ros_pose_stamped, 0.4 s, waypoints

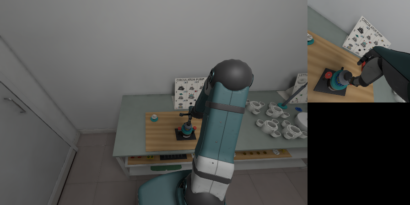R 507 -187 1002, 0 0 -100, 91 -42 0, 29, tips 15 16 124, 15 77 125, 6 44 74. Camera 19 158 1739, 67 -12 -73, -18 -98 0
pose: {position: {x: 0.5067, y: -0.1873, z: 1.0022}, orientation: {x: -0.842, y: -0.539, z: -0.001, w: 0.002}}
gripper: {position: 0.0293}
thumb: {thumb_x: 0.0152, thumb_y: 0.0161, thumb_z: 0.1244}
index: {index_x: 0.0152, index_y: 0.0772, index_z: 0.1253}
middle: {middle_x: 0.0061, middle_y: 0.0436, middle_z: 0.0744}

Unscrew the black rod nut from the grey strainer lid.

pose: {position: {x: 0.5049, y: -0.1971, z: 0.9672}, orientation: {x: -0.840, y: -0.543, z: -0.002, w: -0.001}}
gripper: {position: 0.0299}
thumb: {thumb_x: 0.0153, thumb_y: 0.0160, thumb_z: 0.1244}
index: {index_x: 0.0150, index_y: 0.0777, index_z: 0.1253}
middle: {middle_x: 0.0061, middle_y: 0.0439, middle_z: 0.0745}
